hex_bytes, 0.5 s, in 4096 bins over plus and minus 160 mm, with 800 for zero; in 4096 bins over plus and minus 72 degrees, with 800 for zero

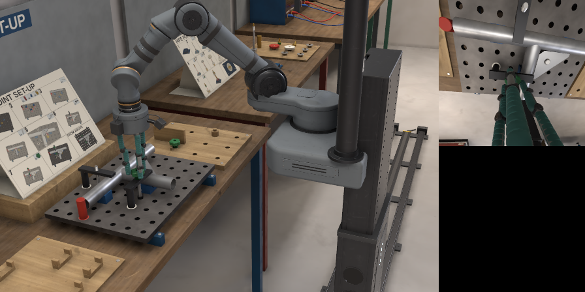R -273 789 1436, 0 100 0, -46 0 89, 37. Base. Camera 917, -2 45 89, 100 4 0

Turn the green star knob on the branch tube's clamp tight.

7FB7F98037FC7FEE39C88800800800
